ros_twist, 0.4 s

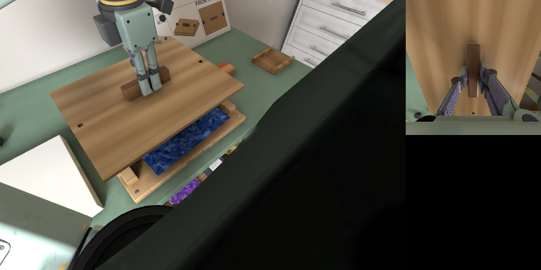R 533 -168 153, 0 0 -100, -100 -1 0, 22. Base. Head -41 56. Camera 210 -47 419, 42 -37 -83, -66 -75 0

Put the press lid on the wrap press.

twist: {linear: {x: -0.031, y: -0.028, z: -0.098}, angular: {x: 0.00, y: 0.00, z: -0.01}}
gripper: {position: 0.011}
cmd_vel: {linear: {x: 0.000, y: 0.000}, angular: {z: 0.000}}
head: {pan: 0.00, tilt: 0.00}
